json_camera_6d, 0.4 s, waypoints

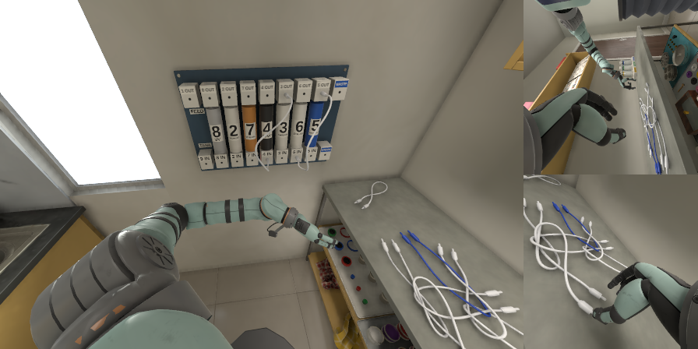R 538 450 332, -6 70 71, 88 -30 37, 27, tips 13 12 104, 13 66 106, 6 37 62. L 200 199 529, 83 41 38, -36 -13 93, 25, tips 13 -20 104, 18 -59 105, 4 -58 105. Base. Head 40 36. Camera 1509, -2 -80 -60
{"right": {"position": [0.538, 0.450, 0.332], "rotation": [-0.471, -0.649, 0.597, 0.880, -0.299, 0.370], "gripper": 0.027, "thumb": [0.013, 0.012, 0.104], "index": [0.013, 0.066, 0.106], "middle": [0.006, 0.037, 0.062]}, "left": {"position": [0.200, 0.199, 0.529], "rotation": [-0.423, 0.905, -0.040, -0.356, -0.126, 0.926], "gripper": 0.025, "thumb": [0.013, -0.020, 0.104], "index": [0.018, -0.059, 0.105], "middle": [0.004, -0.058, 0.105]}, "base": [0.000, 0.000, 0.000], "head": [0.698, 0.629]}

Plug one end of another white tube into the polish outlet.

{"right": {"position": [0.539, 0.500, 0.368], "rotation": [-0.440, -0.658, 0.611, 0.896, -0.279, 0.344], "gripper": 0.017, "thumb": [0.013, 0.019, 0.104], "index": [0.013, 0.058, 0.106], "middle": [0.006, 0.037, 0.062]}, "left": {"position": [0.200, 0.199, 0.529], "rotation": [-0.423, 0.905, -0.040, -0.355, -0.125, 0.926], "gripper": 0.026, "thumb": [0.013, -0.020, 0.104], "index": [0.018, -0.058, 0.105], "middle": [0.004, -0.058, 0.105]}, "base": [0.000, 0.000, 0.000], "head": [0.698, 0.631]}
